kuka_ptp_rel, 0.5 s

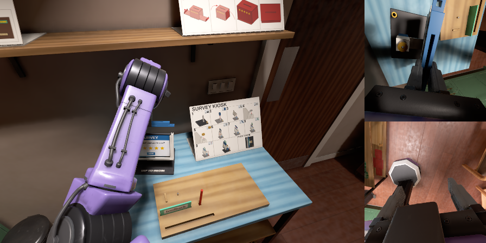R joints 63 94 147 122 -8 -151 96, 344 -394 393, 0 0 -100, 0 -100 0, 94. L joints 131 25 -52 66 54 -97 106, 396 630 274, -17 -18 -97, -64 -73 25, 17. Torso joints 815. Base. Head 49 37. Camera 107 67 745, 52 60 -60, 75 -66 0

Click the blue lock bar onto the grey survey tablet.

R: PTP_REL {A1 -0.18, A2 -0.32, A3 0.40, A4 0.12, A5 0.47, A6 -0.57, A7 0.88}
L: PTP_REL {A1 -0.56, A2 0.25, A3 0.27, A4 0.48, A5 -0.19, A6 1.18, A7 -0.82}
L: GRIP(0.4)
